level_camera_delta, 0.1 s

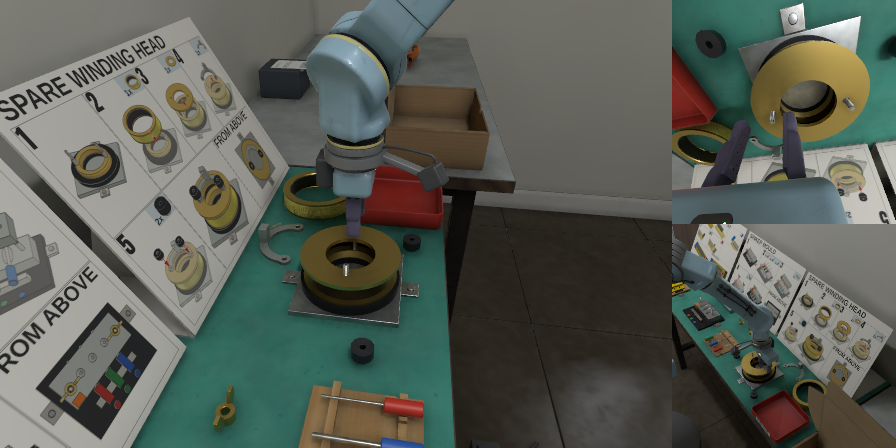R 21 314 463, 1 100 0, -17 0 -99, 39. Camera 1171, 0 56 83, 100 1 0

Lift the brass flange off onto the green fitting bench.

R500516501500500500500
